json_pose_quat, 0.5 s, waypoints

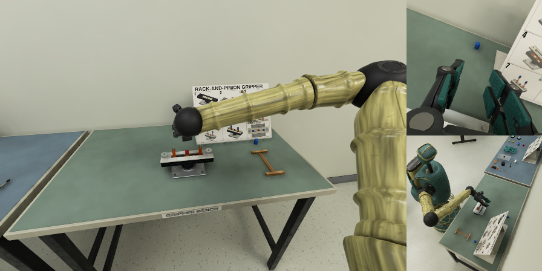R 736 -83 143, 82 1 -58, 1 -100 0, 44. Head -14 32. Camera 138 -22 488, 82 -21 -53, -24 -97 0
{"arm": {"position": [0.736, -0.083, 0.143], "rotation": [0.002, -0.888, -0.005, -0.460], "gripper": 0.044}, "head": [-0.247, 0.556]}

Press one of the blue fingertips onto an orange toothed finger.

{"arm": {"position": [0.935, -0.078, 0.095], "rotation": [0.014, -0.874, -0.033, -0.484], "gripper": 0.057}}
